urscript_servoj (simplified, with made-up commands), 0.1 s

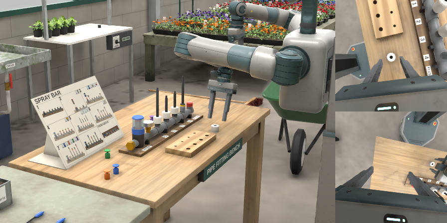R joints 105 68 -87 121 -76 102 -126, 472 -381 270, 0 0 -100, 0 100 0, 128. L joints 96 -6 -110 102 94 -85 9, 447 -72 65, 4 29 -96, 99 -13 0, 64. Torso joints 686. Base. Camera -354 2110 842, 41 -86 -31, -90 -44 0
right: servoj([1.8371, 1.1930, -1.5113, 2.1112, -1.3265, 1.7805, -2.1945])
right: rq_move(0)
left: servoj([1.6795, -0.1028, -1.9196, 1.7844, 1.6456, -1.4907, 0.1503])
left: rq_move(128)
set_torso([0.686])
set_base([0.000, 0.000, 0.0000])

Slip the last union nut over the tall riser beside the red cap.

left: servoj([1.6323, -0.0912, -1.9638, 1.7807, 1.5906, -1.4619, 0.1514])
set_base([0.000, 0.000, 0.0004])
